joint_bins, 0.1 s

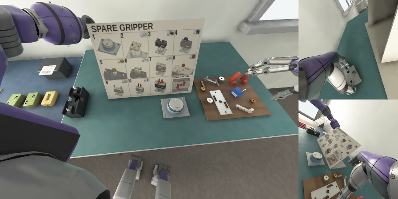R joints 41 46 20 109 96 -93 -39, 442 -291 1026, 17 30 -94, 47 82 34, 96, tips 15 -12 123, 21 106 124, 4 106 125, -13 107 122. L joints -63 130 59 62 141 -37 -58, 616 326 864, 0 0 -100, -73 68 0, 51, tips 15 -13 124, 24 -80 125, 7 -79 125, -10 -41 59. Torso joints 427. Base. Head 15 61. Camera 151 17 1291, 47 13 -87, 26 -97 0

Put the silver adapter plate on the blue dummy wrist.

128 128 128 128 128 128 128 255 128 128 128 128 128 128 128 128 128 128 128 128 132 127 124 130 130 127 128 96 128 128 128 128 128 128 128 128 128 128 128 128 128 128 128 128 128 128
